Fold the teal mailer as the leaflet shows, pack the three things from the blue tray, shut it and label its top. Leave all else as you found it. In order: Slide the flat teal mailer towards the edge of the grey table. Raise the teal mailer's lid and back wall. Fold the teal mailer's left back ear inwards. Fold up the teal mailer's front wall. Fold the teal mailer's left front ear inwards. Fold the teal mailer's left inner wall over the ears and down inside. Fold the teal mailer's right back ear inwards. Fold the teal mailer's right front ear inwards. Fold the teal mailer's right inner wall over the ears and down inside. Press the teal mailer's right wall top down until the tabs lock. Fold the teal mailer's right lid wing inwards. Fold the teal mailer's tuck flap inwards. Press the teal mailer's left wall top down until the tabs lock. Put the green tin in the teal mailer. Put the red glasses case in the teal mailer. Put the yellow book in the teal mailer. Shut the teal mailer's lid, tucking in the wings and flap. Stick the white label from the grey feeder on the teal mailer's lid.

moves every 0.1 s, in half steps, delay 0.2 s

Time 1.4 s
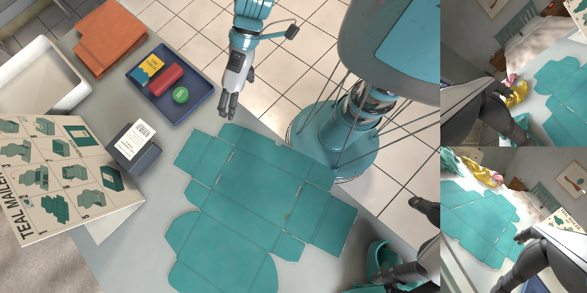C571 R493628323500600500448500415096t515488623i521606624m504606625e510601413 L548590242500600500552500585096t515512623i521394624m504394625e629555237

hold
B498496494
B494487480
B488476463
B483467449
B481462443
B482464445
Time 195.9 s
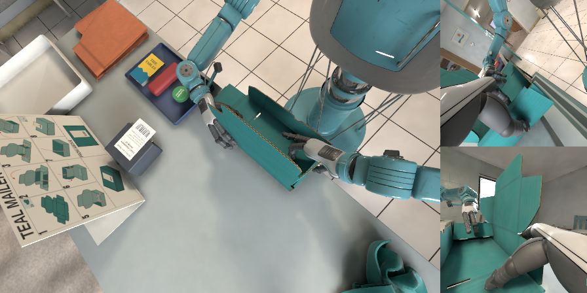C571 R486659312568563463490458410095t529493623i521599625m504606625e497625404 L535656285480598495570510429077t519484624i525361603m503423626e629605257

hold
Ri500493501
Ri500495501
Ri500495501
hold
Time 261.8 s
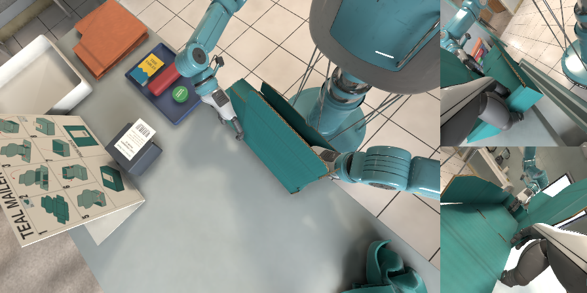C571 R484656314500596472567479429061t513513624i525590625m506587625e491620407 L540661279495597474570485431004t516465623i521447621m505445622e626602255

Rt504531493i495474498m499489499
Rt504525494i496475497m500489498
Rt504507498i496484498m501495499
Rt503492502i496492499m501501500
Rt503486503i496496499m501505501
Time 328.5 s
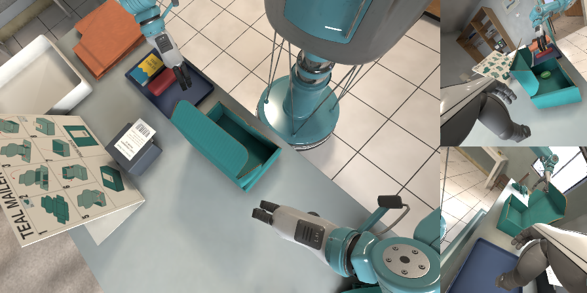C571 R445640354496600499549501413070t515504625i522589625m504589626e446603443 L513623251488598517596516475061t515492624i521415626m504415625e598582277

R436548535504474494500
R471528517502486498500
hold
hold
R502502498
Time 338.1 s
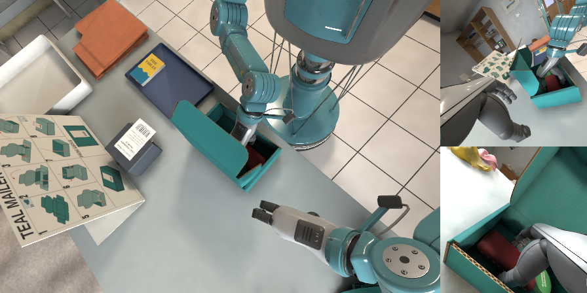C571 R492660295503600497433500426064t515507625i521586625m504586625e486625385 L513623251488598517596516475061t515492624i521415626m504415625e598582277

R504400504496500504500
R503406530494500506500e480488497
R493438572
R483474605500498502500
R477496621500496500500
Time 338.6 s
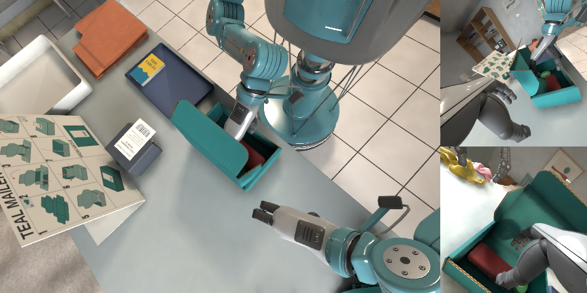C571 R492640299500600494433495426064t515507625i521586625m504586625e483622382 L514623251488598517596516475061t515492624i521415626m504415625e598582277

R461504616502484500500
R440506599504466500500e421500619
R422504583504450500500
R415502574504444500500
R415502570504442500500
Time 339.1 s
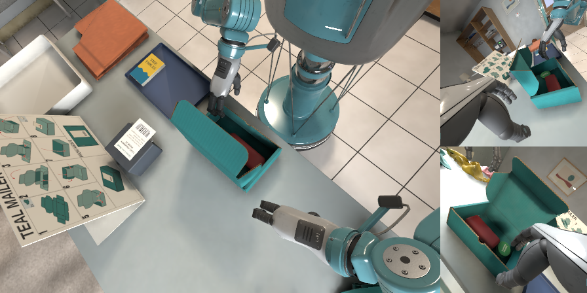C571 R482638327500600494447495416064t515507625i521586625m504586625e470627406 L514623251488598517596516475061t515492624i521415626m504415625e598582277

R415502568504444500500
R411502568502444498500
R401504568502444498500
R393506567502446498500
R389506565502448500500
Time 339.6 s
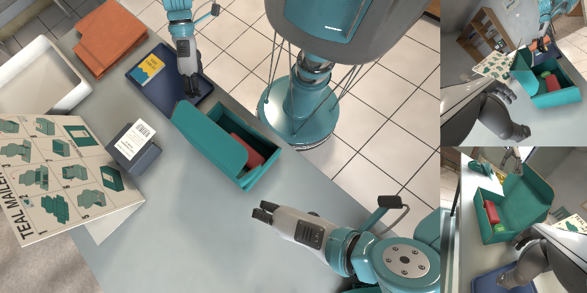C571 R459639346502600497496497400064t515507625i521586625m504586625e450610439 L513623251488598517596516475061t515492624i521415626m504415625e598582277

R389508565502448500500
R387508565502446500500
R387508565502446500500
R389508563502446500500
R399522560502450500500
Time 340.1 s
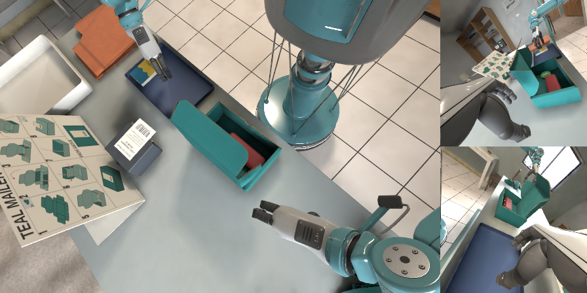C571 R429641364503600500542499409064t515507625i521586625m504586625e444594450 L513623251488598517596516475061t515492624i521415626m504415625e598582277

R412544552502456500500
R438548537504468500500
R473528517
R496508504504494502500
hold
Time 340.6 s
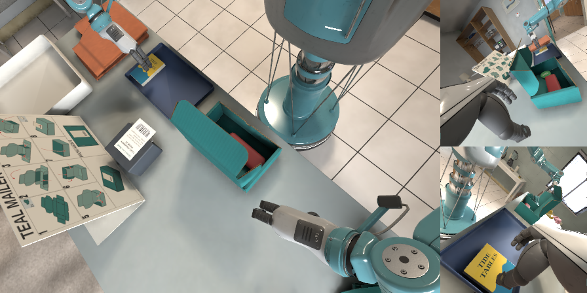C571 R407648377503600501571499430064t515507625i521586625m504586625e440595435 L513623251488598517596516475061t515492624i521415626m504415625e598582277

hold
hold
hold
hold
R502502500
hold
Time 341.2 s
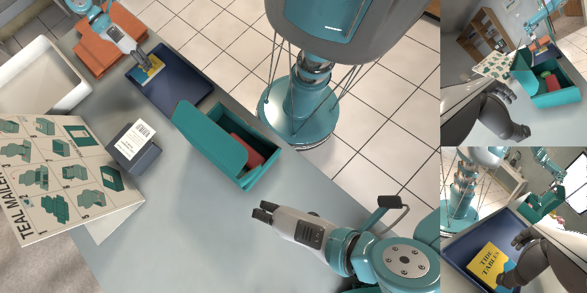C571 R407648377502600503572500431064t515507625i521586625m504586625e440595434 L513623251488598517596516475061t515492624i521415626m504415625e598582277

hold
hold
R500508500t500494500i500506500m500506500
R500514500t500489500i500512500m500512500
R500518500
R500518500m500506500
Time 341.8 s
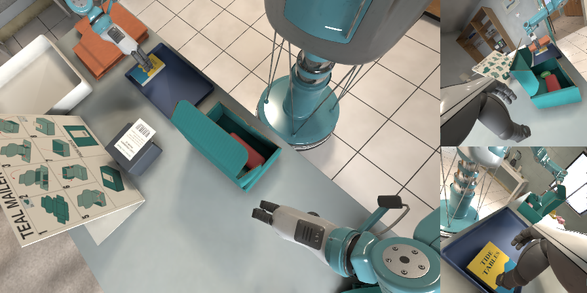C571 R407650377502600503572500431071t515504625i521590626m504589625e440595434 L513623251488598517596516475061t515492624i521415626m504415625e598582277

R500520500
R498520500
R500520498
R500520498
R500520500
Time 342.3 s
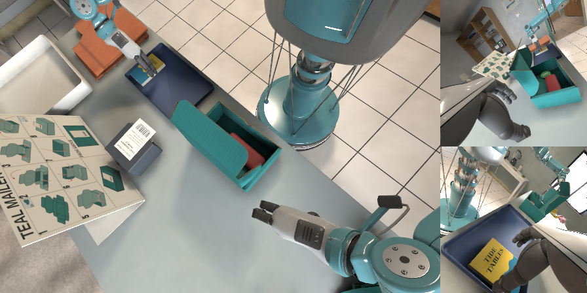C571 R407655377502600503572500431087t515496625i521598626m504598625e441597432 L513623251488598517596516475061t515492624i521415626m504415625e598582277

R500518500
R500512500
R500508500
R504508496
R510506492
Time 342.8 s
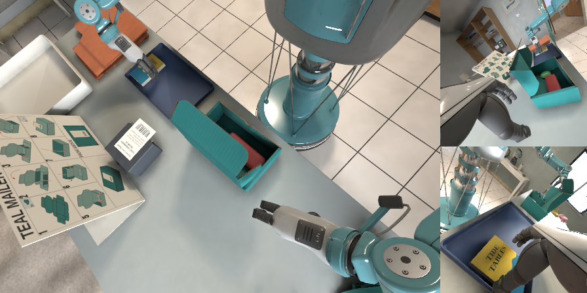C571 R407658377502600503572501431088t515495624i521598626m504598625e441599431 L514623251488598517596516475061t515492624i521415626m504415625e598582277

R515506489
R515504487t500504501
R515504487t500506501
R515500487
R510490492
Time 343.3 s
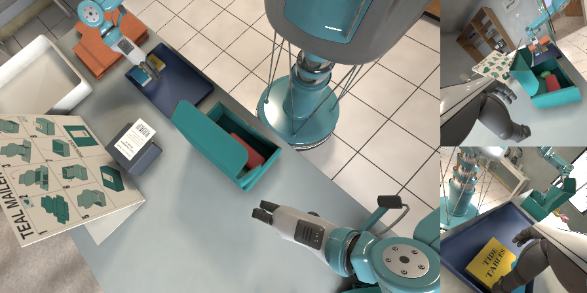C571 R410659375502600503572501431089t515494624i521598626m504598625e442600431 L513623251488598517596516475061t515492624i521415626m504415625e598582277

R502480498t500503500
R492474508t500501500
R485474513t500499500
R487482511t500498500
hold
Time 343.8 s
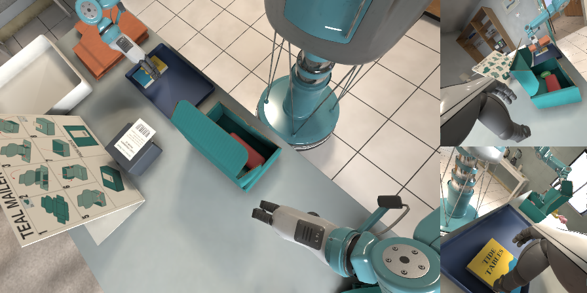C571 R410655374502600503572500431085t515498624i521598626m504598625e441599433 L513623251488598517596516475061t515492624i521415626m504415625e598582277

hold
hold
R498506502
R496514504
R496522502
R498526500
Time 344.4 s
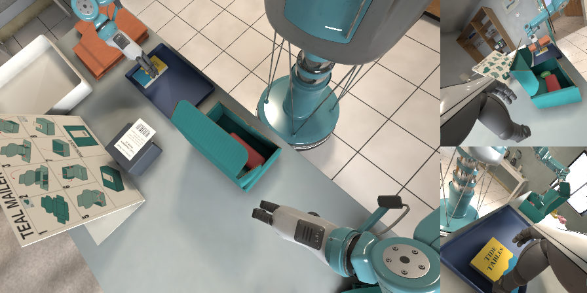C571 R409654376502600503572500431087t515496624i521598626m504598625e441598433 L513623251488598517596516475061t515492624i521415626m504415625e598582277

R500530500
R500530500
R500518500
hold
hold
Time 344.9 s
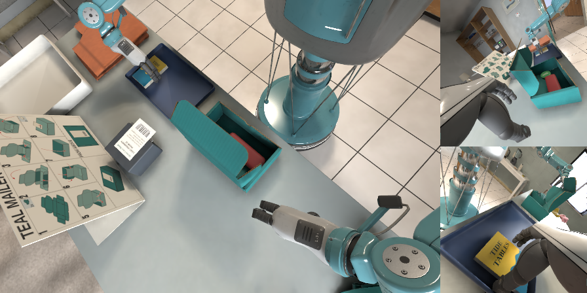C571 R409661376503600503572500431087t515496625i521598626m504598625e442600430 L513623251488598517596516475061t515492624i521415626m504415625e598582277

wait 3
R498500502
hold
hold
Rt500499500
hold
Rt500502500i500498500m500497500
Rt500504500i500496500m500495500
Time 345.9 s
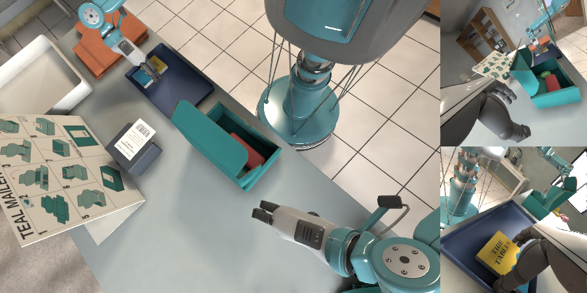C571 R408661376502600503572500431087t515496625i521598626m504598625e442600430 L513623251488598517596516475061t515492624i521415626m504415625e598582277

Ri500496500m500495500
Rt500504500i500496500m500495500
Rt500504500i500496500m500495500
Ri500496500m500495500
Rt500503500i500496500m500495500
Rt500498500i500496500m500501500
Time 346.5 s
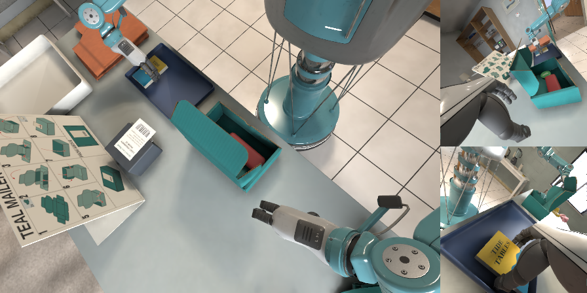C571 R408661376502600503572500431075t515502625i521592626m504591625e442600430 L513623251488598517596516475061t515492624i521415626m504415625e598582277

Rt499500500i500501500m500499500
Rt500511500i500495500m500497499
Rt501523499i500489500m500493499
Rt502528498i500482499m500490499
hold
Rt501527498i499481499m500488499
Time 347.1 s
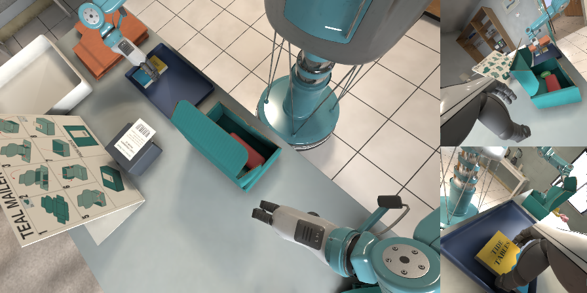C571 R408661376502600503572500431070t515504625i521589625m504589625e442600430 L513623251488598517596516475061t515492624i521415626m504415625e598582277

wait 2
R500472500
R502444498
R506416496
R521406489498506500500
R555424468498520500500
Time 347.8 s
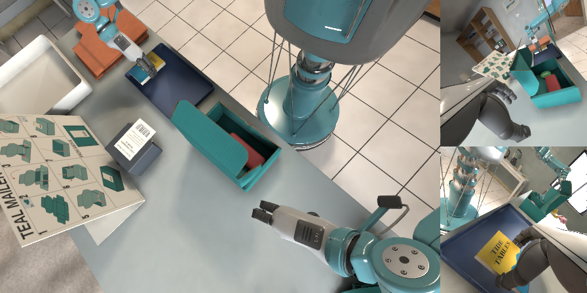C571 R409654376502600503572500431069t515504625i521588625m504588625e441599432 L513623251488598517596516475061t515492624i521415626m504415625e598582277

R592458448498532500500e511494561
R615480435496538498500e514500555
R621490431494540498500
R621494431494542498500
R619492431494542498500
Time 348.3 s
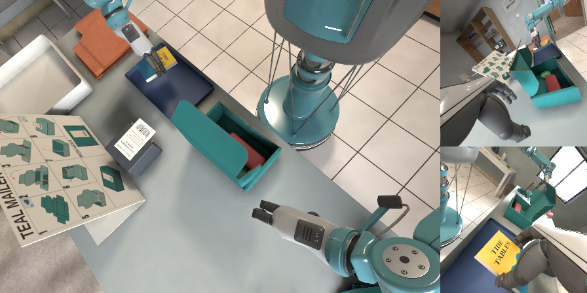C571 R428640364502600501554500416069t515504625i520588625m504588625e442595445 L513623251488598517596516475061t515492624i521415626m504415625e598582277

R619494431494542500500
R617494429494546500500
R609494431494552498500
R597496432494556498500
R585498434494560500500e560588409
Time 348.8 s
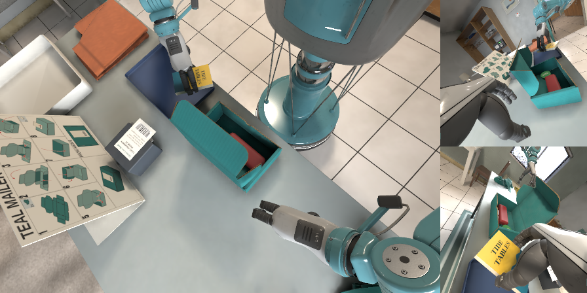C571 R459638346501600496517496402069t515504625i520588625m504588625e446602443 L513623251488598517596516475061t515492624i521415626m504415625e598582276

R579498435492560500500
R579498437492560500500
R577500433494560500500
R570500415496556500500
R561502395496548502500
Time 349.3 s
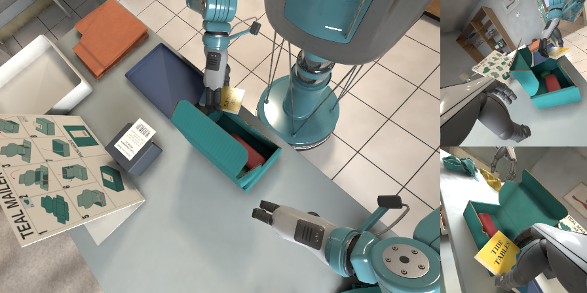C571 R481638328499600490465491407069t515504625i520588625m504588625e461623419 L513623251488598517596516475061t515492624i521415626m504415625e598582277

R547504380496538502500
R535506379496528502500e565474391
R517504421498516500500
R503502470
Rt500528498i500482499
